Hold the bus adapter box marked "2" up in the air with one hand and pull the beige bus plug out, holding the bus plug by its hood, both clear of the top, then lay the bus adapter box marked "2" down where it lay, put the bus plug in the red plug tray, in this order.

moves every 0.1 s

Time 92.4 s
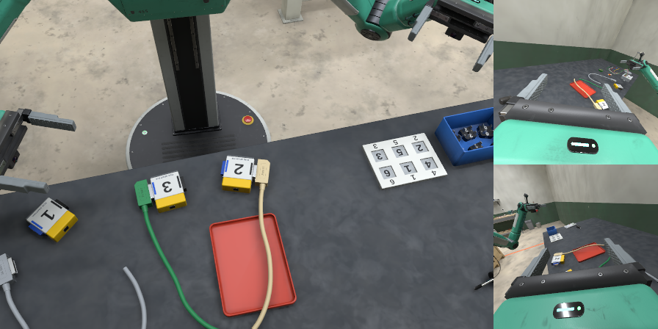C558 R426646346599507485485499401110e329687424 L586633391444507417417494556110e591699493

R500499501 L499499501500500500460
R506504504500500502500 L495502500503501501460
R515512509501500504500 L488506498507502503460
R525519514501500506500 L482509496511503505460
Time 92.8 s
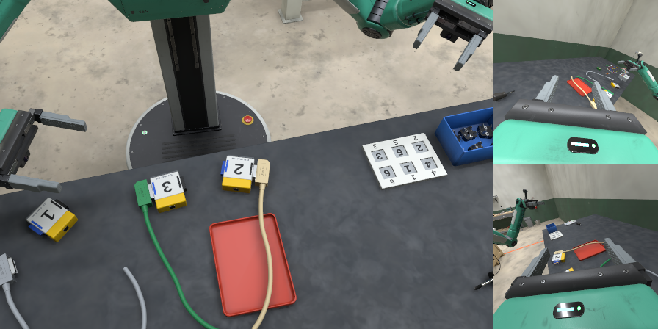C558 R431650348598511485485499401110e329687423 L582635390442511419419487557058e592698493

R532525517501500509500 L478511495514504506478
R535528519501499510500 L475513494515505506500
R535527519501499510500 L475513494515505506500
R536528520502500510500 L474513495516505507500
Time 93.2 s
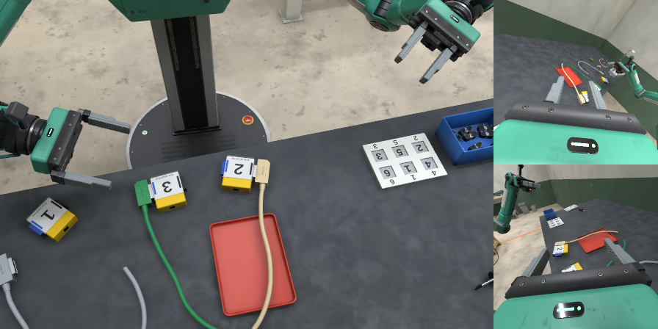C558 R447662356596526486486499401110e330686420 L571642387435523428425466557046e596693494

R535528519502500510500 L474512495516505507500
R535528519501500510500 L475512495516505507500
R535528520501500510500 L475513495516505507500
R534528519502500510500 L475512495515505506500
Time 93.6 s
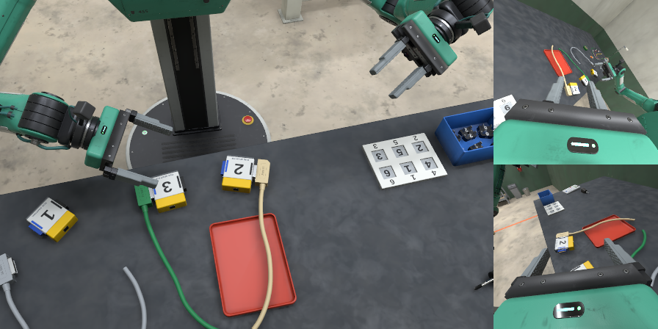C558 R463675364591540487486499401110e337688414 L560648384427532440434444551046e601687492

R535527519502499510500 L474511496515505506500
R535527520501499510500 L474511496516505507500
R534528519501500509500 L475511495516505507500
R531525518502500509500 L476510495514504506500
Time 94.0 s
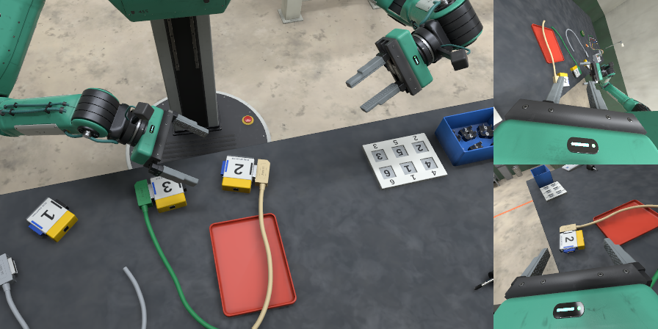C558 R480688372584554489487500401110e351693408 L549653382419537455445427540046e605681486

R526520515501500508500e535519497 L479509497512504505500
R516512510500500505500e528519504 L485506499508503504500
R506505505e513510503 L493501500
hold
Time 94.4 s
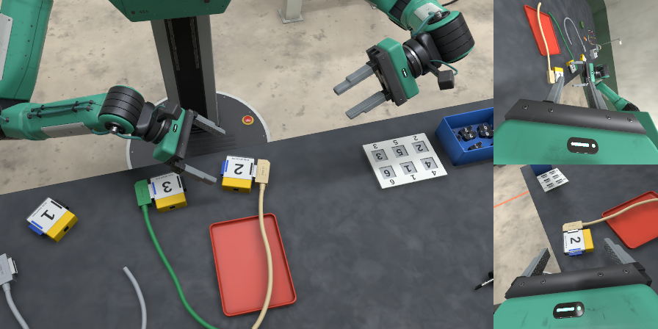C558 R486693375580559489487500401110e362700408 L544656381416537461449421534046e605681481

hold
hold
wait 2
R498498501 L498498502
hold
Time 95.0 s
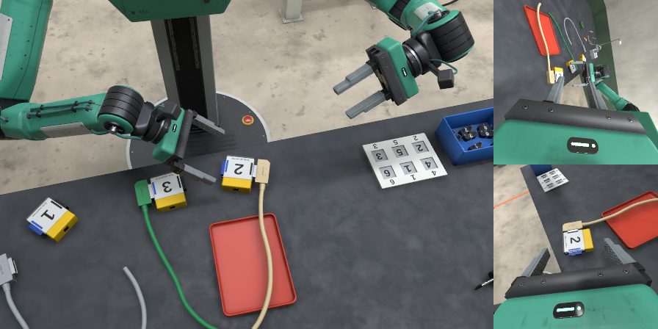C558 R485693375580559489487500401110e361699408 L544655381416537461449421534046e605681481

hold
R500501501500500500492 L498500500501500500500
R509510499e516515509 L492503499505501502500
R518519498e531528519 L486506497509503503500
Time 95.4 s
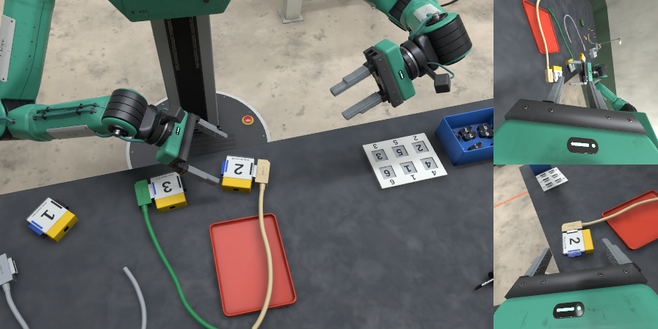C558 R488696374580559489487500401102e364702409 L542657380415538464451418530046e605681480

R523524498e538532525 L480509495512505505500
R523525498500501500500e538529526 L477510495514505506500
R518521499e532523523 L478510496514504506500
R512513499e524515518 L481507497512504505500
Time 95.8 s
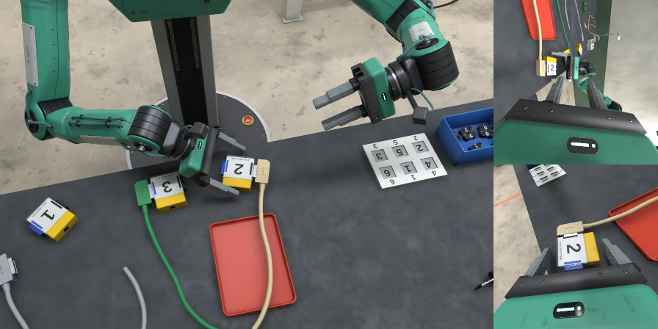C558 R498706373580559489486500401102e380714420 L533661378409536478461409516046e602683472

R506506500e514508510 L488504499
hold
L499499501500500500500
hold
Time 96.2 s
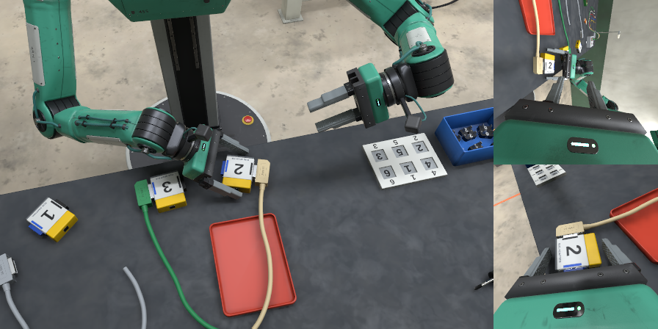C558 R499707373580559489486500401102e383716423 L532662377408535481462408513046e601684469

R499499500500500500460
R499499500500500499460
R499499501500500499460
R499499501500500500460
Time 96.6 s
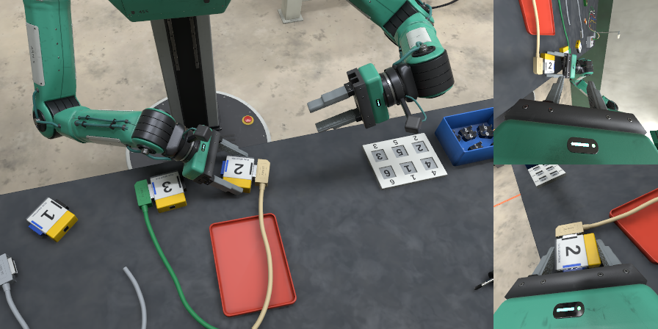C558 R499707373580559489486500401080e383716423 L532662377408535481462408513046e601684469

R499499501500500500490
R499499501500500500490
R499499501500500500490
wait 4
R499485501499500496500 L492502500502500500500
R499470501499500491500 L484504499503501501500
R498458501498500487500 L478505499503501502500
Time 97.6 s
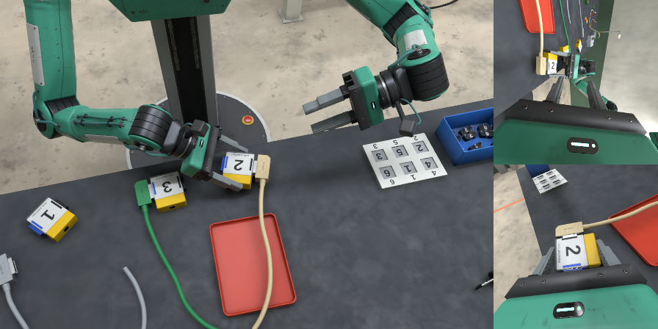C558 R499701373584554488486500401080e383716423 L529663377408535482463408511046e600685467

R497451501498500485500 L476506498504501502500
R496452501498500485500 L478506499504502501500
R495456500498500486500e499499498 L481505499503501501500
R494466500498500489500 L484504499502501501500
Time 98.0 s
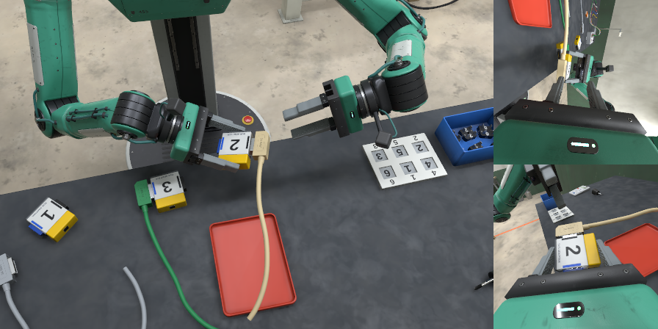C558 R497681373593534487486500401080e384716423 L519666376407533486465406506046e597687463

R494476500498500493500 L488503500502501501500
R496487501499500496500 L493501500
hold
hold
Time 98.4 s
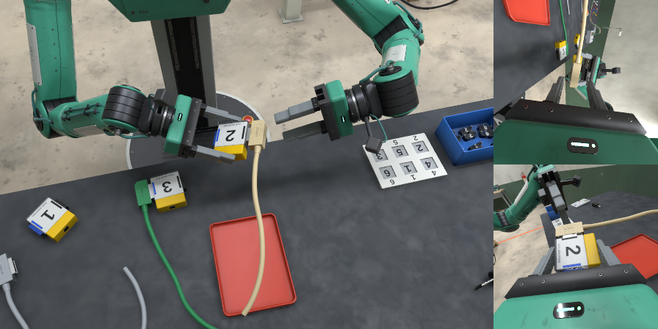C558 R496675373595528487486500401080e383716423 L516667375406533488466406505046e595689462

hold
hold
hold
L489502501500500499490
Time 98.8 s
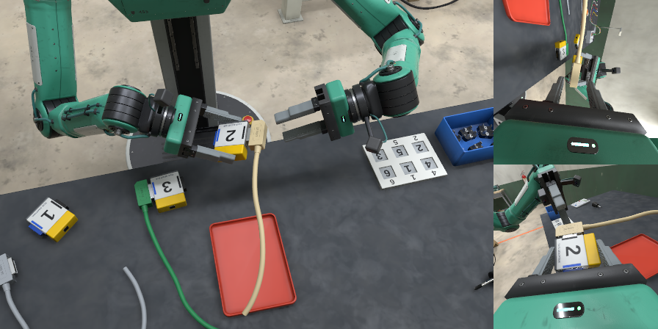C558 R496675373595528487486500401080e383716423 L516667375406533487466406505046e595689462

L480505500
L477506499
L478506499
L482505499
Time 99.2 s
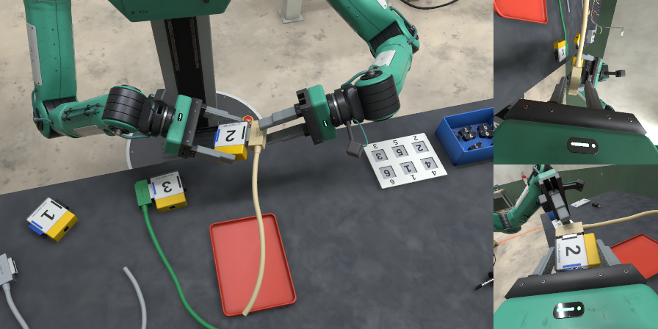C558 R496675373595528487486500401080e383716423 L508670375407533488466406505036e592691459

R499498501 L486503500
hold
L497499501
L499499501
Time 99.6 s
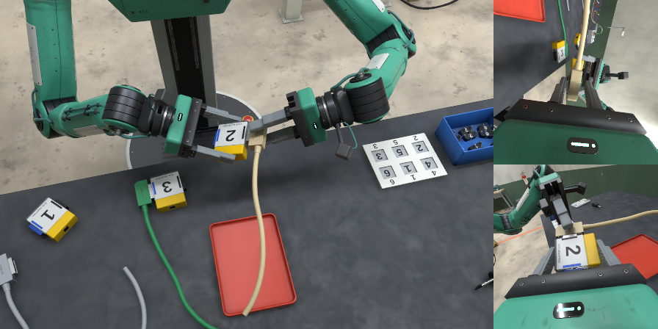C558 R496675373595528487486500401080e383716423 L504671374407533487466406505036e591692458

hold
L499499501500500500464
hold
hold
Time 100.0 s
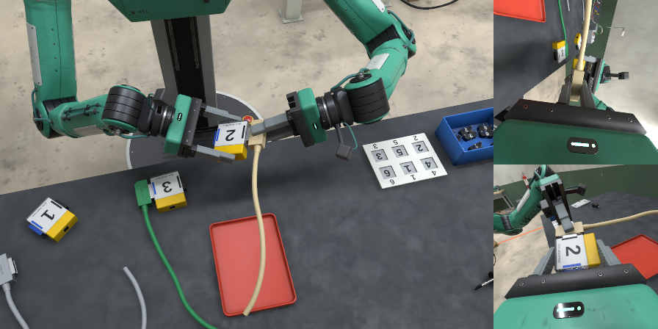C558 R496675373595527487486500401080e383716423 L504671374407533487466406505017e591692458

hold
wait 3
L501498501
L503497501
L506496500
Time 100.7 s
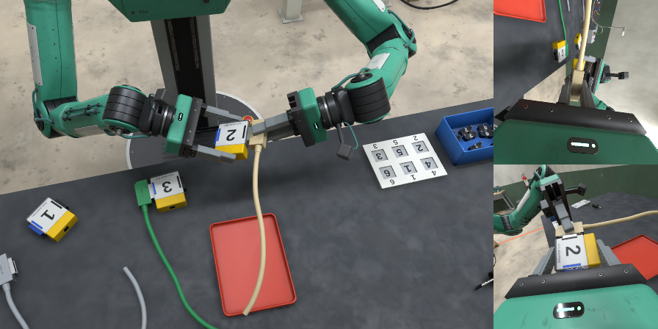C558 R496675373595527487486500401080e384717423 L505671375407534488466406505017e591692458

L508495499
L511494499
L514493498
L516492498e502498501
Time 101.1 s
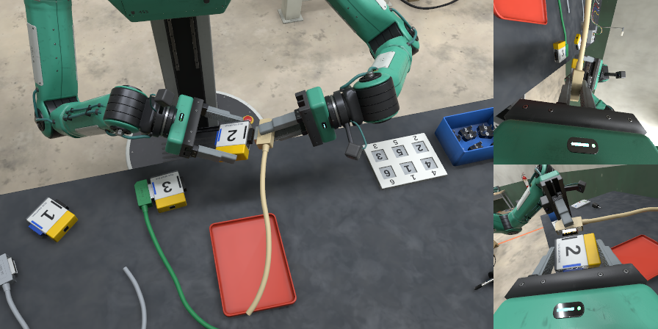C558 R496675373595528487486500401080e384717423 L509669374407533488466406505017e592691458

L514493499
L511495499
L509495499499500500500
L505496500
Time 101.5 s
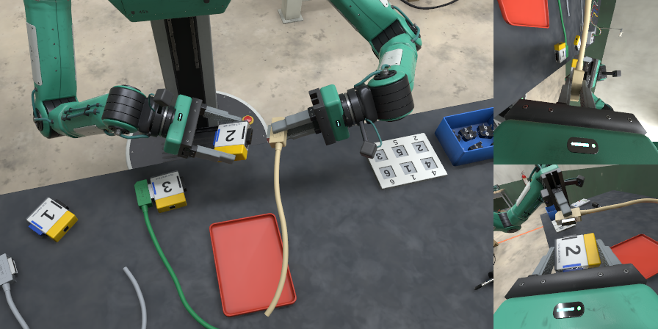C558 R496675373595528487486500401080e383716423 L514668373407533487466406505017e594689459

hold
hold
hold
hold
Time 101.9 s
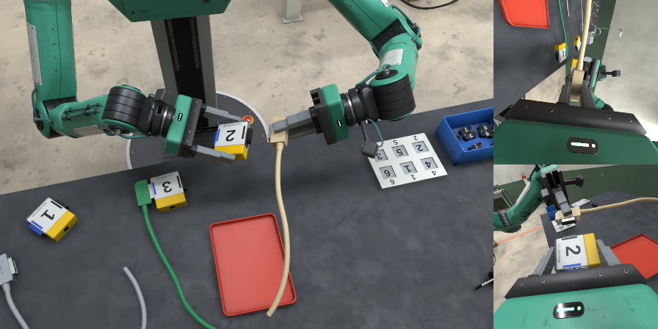C558 R496675373595528487486500401080e383716423 L514667373407533487466406505017e594689459

R501510501501500504500 L499500496500497496500
R502522501501500510500 L500501490500494491500
R502530501502500514500 L500502485501492487500
R503536501502500516500 L500502483501491485500
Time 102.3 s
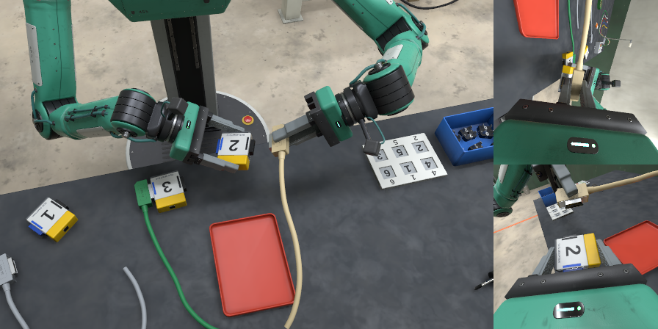C558 R497686373589543488486500401080e384715421 L515669368414547479452412500017e595685456

R503540501502500516500 L501502483500491484500
R502541502502500514500e514505507 L502502483500490483500
R500533502501500509500e513509514 L501501484501491484500
R499526502e503506511 L501501485501492486500
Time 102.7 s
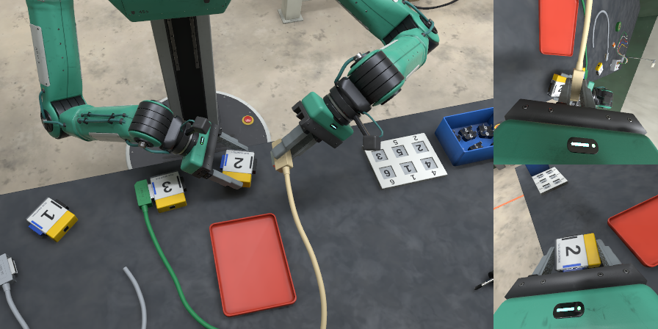C558 R499702373580558489486500401080e387717423 L516670360431566470433426491017e597677447

R499517501 L501501488500493489500
R499511501 L500500492500495492500
R499504501 L500499497500497496500
hold
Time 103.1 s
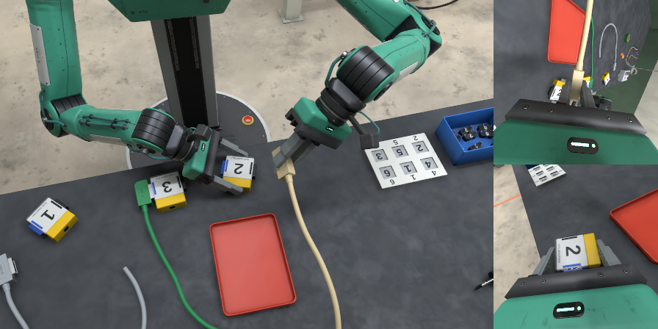C558 R499707373580558489486500401080e386718426 L516671356440572466427433486017e596674442

R499499501
hold
hold
hold
L498498501
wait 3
R499499501500500500524
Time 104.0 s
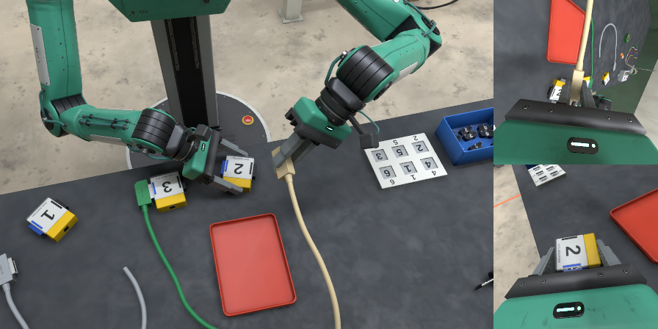C558 R499707373580558489486500401080e386718426 L516670356440572466427433486017e596674442

hold
hold
hold
hold
hold
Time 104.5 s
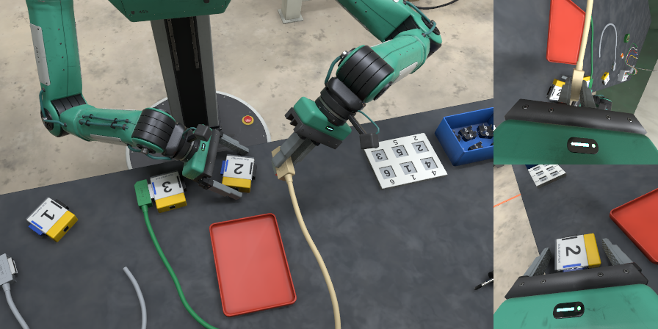C558 R499707373580559489486500401104e386718426 L516670356440572466427433486017e596674442

R489489502 L489500489
R479477503 L479503476
R470470501 L471505466499500501500
R465466499 L469507462
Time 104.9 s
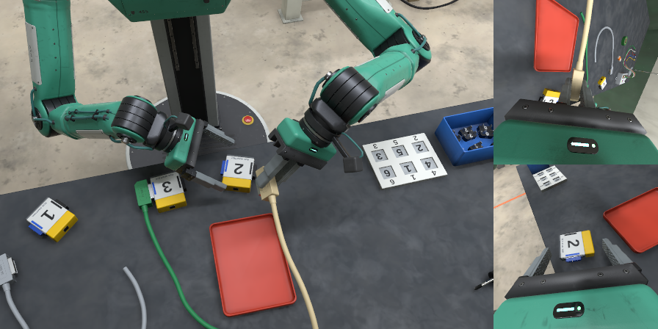C558 R489697374580558489486500401104e382717424 L506673345439571466428432486017e588676433

R462464495 L470517464499500501500
R462466490 L474529470499500501500
R462468487 L484539482
R462469485 L493546493
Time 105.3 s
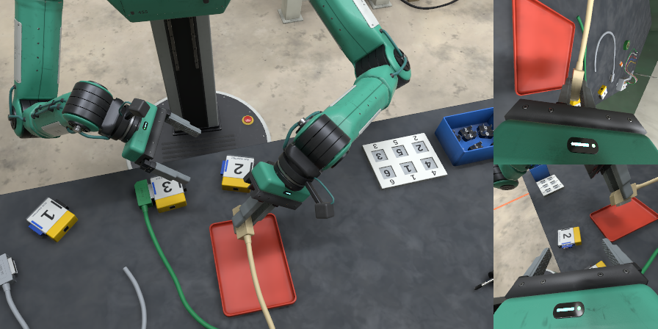C558 R472683369580558489486500401104e372711418 L497687333438571466429431486017e577680425

R466472486 L499542499
R472477489 L500532501
R485487494 L500516501
R495495498 L500504502
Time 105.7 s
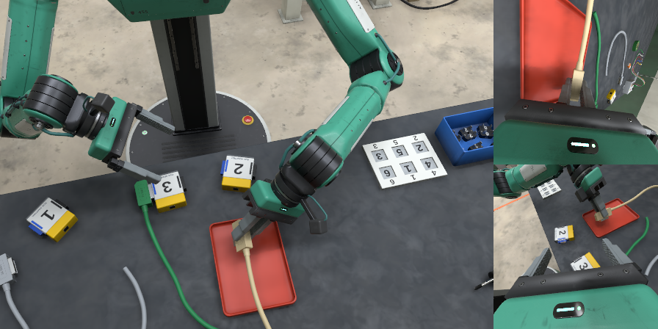C558 R462675364580558489486500401104e366706414 L497699333438570465429431487017e576686429

hold
hold
L500499501
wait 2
R501500502 L501499501
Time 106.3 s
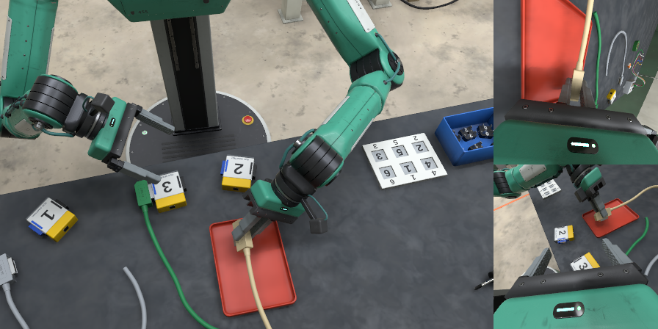C558 R462675364580558489486500401104e366706414 L497699333438570465429431486017e576686429

hold
hold
hold
L501506501
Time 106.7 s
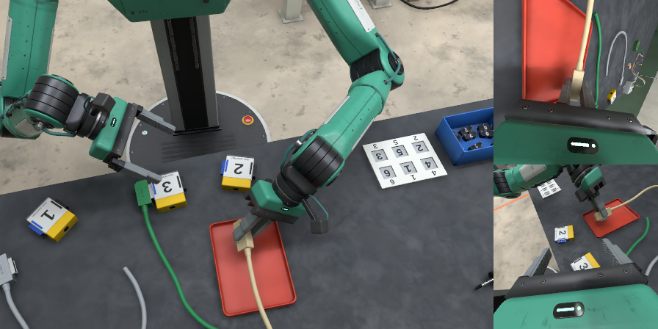C558 R462675365580558489486500401104e366706414 L498699333438570465429431487017e576686429

L502512501
L503511501
L502508501
hold
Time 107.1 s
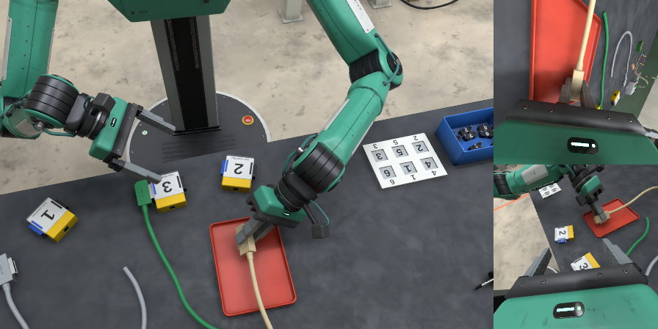C558 R462675365580558489486500401104e366706414 L499704333438570465429431486017e576688431

L500500501
hold
hold
L500499501500500500514
hold
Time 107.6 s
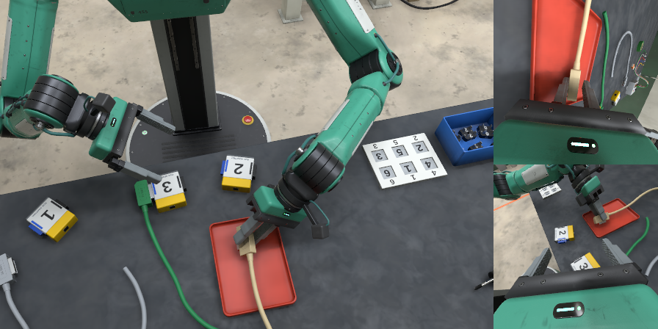C558 R462675365580558489486500401104e366706414 L499704333438570465429431486031e576688431

hold
hold
L500500502
L502499502
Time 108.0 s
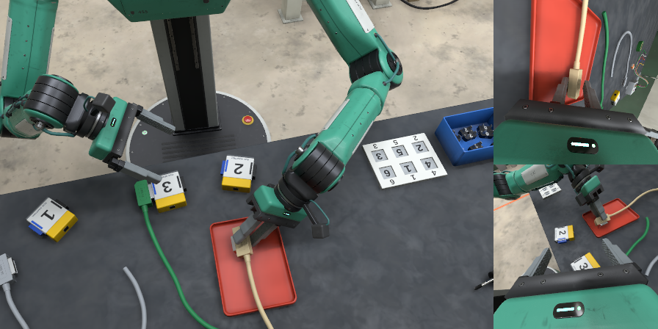C558 R462675365580558489486500401104e366706414 L499704333438570465429431487031e576688431

L505499502
L508498502
L510496503
L512495503
